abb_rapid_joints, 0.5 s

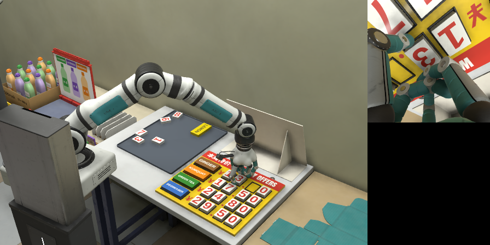R joints 52 51 77 5 52 -44, 465 -497 31, 5 5 -100, 98 -20 3, 52, tips 0 -48 146, -14 4 117, 16 22 147, -15 23 147, 20 7 91. Torso joints 666. Base. Camera -871 -1069 1173, 72 45 -52, 51 -86 -4
MoveAbsJ [52.3,51.3,77.0,4.7,52.2,-43.8], vmax, fine, tool0;
g_MoveTo 52.3;
Set_thumb [0.0,-47.7,145.8];
Set_index [-14.2,4.0,117.5];
Set_middle [15.9,22.3,146.8];
Set_ring [-15.4,22.6,146.8];
Set_little [20.2,7.2,91.2];
Set_torso [666.0];
Set_base [0.0,0.0,0.0];

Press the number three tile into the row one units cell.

MoveAbsJ [51.4,49.8,76.3,1.1,55.6,-40.6], vmax, fine, tool0;
g_MoveTo 51.2;
Set_thumb [0.0,-48.3,146.7];
Set_index [-17.0,5.6,113.2];
Set_middle [15.5,21.2,146.8];
Set_ring [-15.2,21.5,146.7];
Set_little [20.2,6.7,93.3];
Set_base [0.1,-0.1,0.0];
